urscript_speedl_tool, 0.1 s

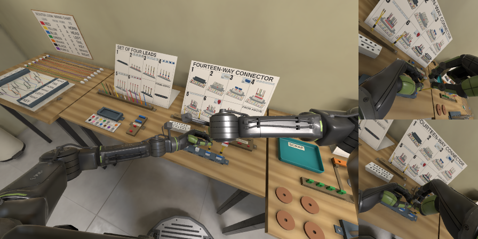R 131 470 322, -1 100 2, 36 -1 93, 4, tips 15 37 125, 24 57 125, 6 55 125, -10 43 56, -22 42 51. L 129 521 330, 95 9 -29, -26 -29 -92, 0, tips 15 -39 125, 24 -56 126, 6 -52 125, -10 -40 66, -21 -39 60. Base. Head 6 49. Camera 1426, 0 75 66, 100 0 0

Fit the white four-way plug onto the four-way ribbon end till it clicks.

speedl(in_tool([0.000, 0.000, 0.000, 0.00, 0.00, 0.00]), a=5) # right
rq_move(255) # right
set_thumb([0.000, 0.000, 0.000]) # right
set_index([0.000, 0.000, 0.000]) # right
set_middle([0.000, 0.000, 0.000]) # right
set_ring([0.000, 0.000, 0.000]) # right
set_little([0.000, 0.000, 0.000]) # right
speedl(in_tool([0.000, 0.000, 0.000, 0.00, 0.00, 0.00]), a=5) # left
rq_move(255) # left
set_thumb([0.000, -0.022, -0.004]) # left
set_index([-0.008, -0.030, 0.003]) # left
set_middle([0.000, 0.000, 0.000]) # left
set_ring([0.000, 0.000, 0.000]) # left
set_little([0.000, 0.000, 0.000]) # left
set_base([0.000, 0.000, 0.00])
set_head([0.00, 0.00])
